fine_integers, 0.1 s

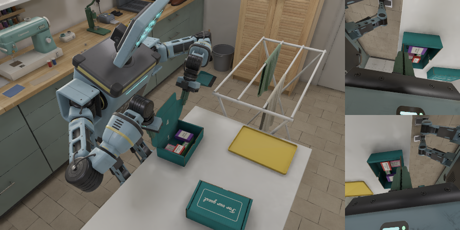R 337 -158 178, -4 25 -97, -99 -14 1, 2. L 332 131 151, -6 -47 -88, 99 -12 0, 2. Base. Camera 848 -809 998, -40 64 -66, 87 50 -4
33738,-15790,17764,-22340,19427,2970,172,33168,13102,15079,20788,18352,-5202,198,0,0,0

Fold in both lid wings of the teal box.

34760,-15484,17768,-24309,17217,3225,0,34352,12809,15181,22789,16325,-5706,0,-5,3,1
